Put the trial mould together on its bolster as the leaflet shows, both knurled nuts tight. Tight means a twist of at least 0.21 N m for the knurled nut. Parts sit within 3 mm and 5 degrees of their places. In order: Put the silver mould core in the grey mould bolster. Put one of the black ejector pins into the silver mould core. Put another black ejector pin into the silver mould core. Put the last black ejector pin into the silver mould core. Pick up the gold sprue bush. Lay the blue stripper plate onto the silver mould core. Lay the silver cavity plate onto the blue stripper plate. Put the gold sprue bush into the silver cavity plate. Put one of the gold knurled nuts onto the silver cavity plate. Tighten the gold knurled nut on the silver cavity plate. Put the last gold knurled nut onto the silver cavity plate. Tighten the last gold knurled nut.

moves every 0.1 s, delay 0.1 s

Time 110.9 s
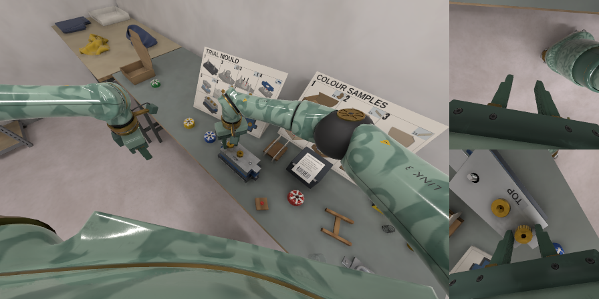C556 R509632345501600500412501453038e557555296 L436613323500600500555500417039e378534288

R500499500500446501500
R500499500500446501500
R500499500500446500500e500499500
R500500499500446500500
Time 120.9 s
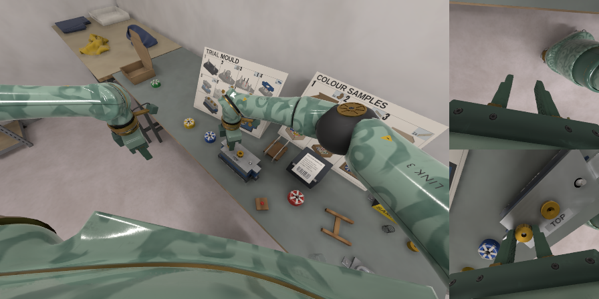C556 R509632345500600501500501400029e558554296 L436613323500600500556500417039e378534288

R502499499499556499500
R502499498499556499500
R502499498500556499500
R502499498500557499500
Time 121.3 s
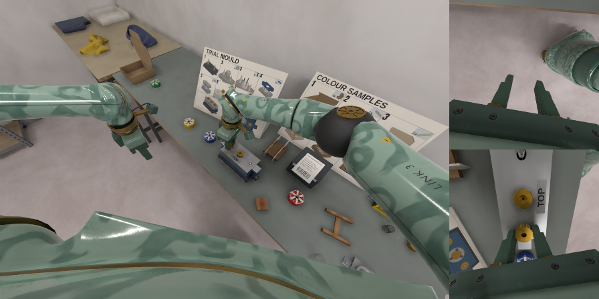C556 R509632345500600500426501433029e558555296 L436613323500600500555500417039e378534287

R501499498499557500500
R501499498499556500500e502508498
R501499498499556500500
R501498498500556500500
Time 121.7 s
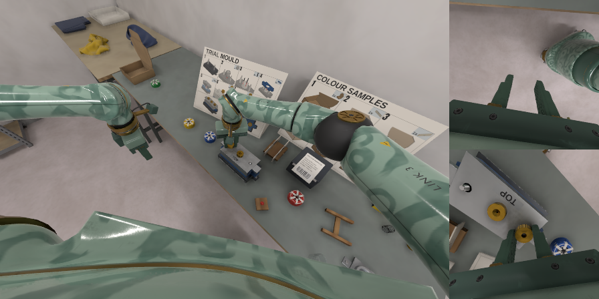C556 R509632345500600500401500510028e558558295 L436613323500600500555500417039e378534287

R501498498500556500500
R501498498499556500500
R501498498499556500500
R500498498499556500500
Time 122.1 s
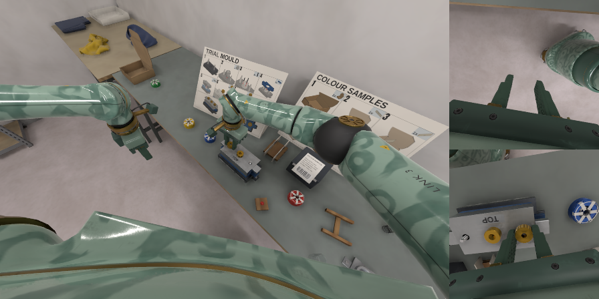C556 R509632345500600500441500581028e559560294 L436613323500600500555500417039e378534287

R500498499499556500500
R500498499499556500500
R500498499499556500500
R500498499499555500500
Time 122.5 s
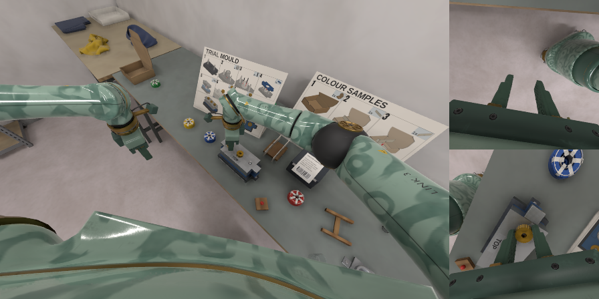C556 R509632345499600500521500598028e559563294 L436613323500600500556500417039e378534287

R500498499499555500500e498509496
R500498499499552500500
R500498499500533500500
hold
